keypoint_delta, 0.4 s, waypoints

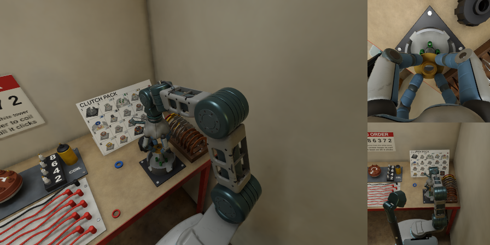R -113 559 500, -1 100 0, 78 1 63, 40, tips 0 -29 157, 30 0 157, 0 30 158, -30 0 157. Base. Camera 1567, 0 64 77, 100 0 0

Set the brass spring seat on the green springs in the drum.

R503513504512501509489500491t500511496i481500492m500480492r518500493 B500500500
